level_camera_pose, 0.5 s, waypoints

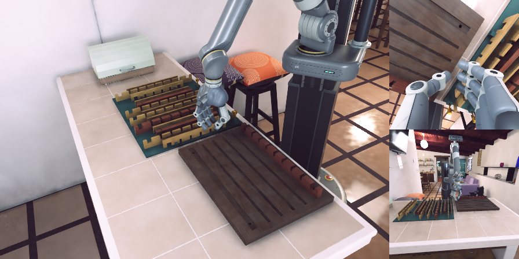R 30 697 1017, -3 100 3, -80 -4 60, 13, tips 0 -19 176, 30 17 178, 0 17 178, -30 17 178. Base. Camera 794, -4 58 81, 100 6 0
R507674504497600503420496560013t500500500i500500500m500500500r500500500 B500500500

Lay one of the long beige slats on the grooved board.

R485676520499600503453497588013r500501500
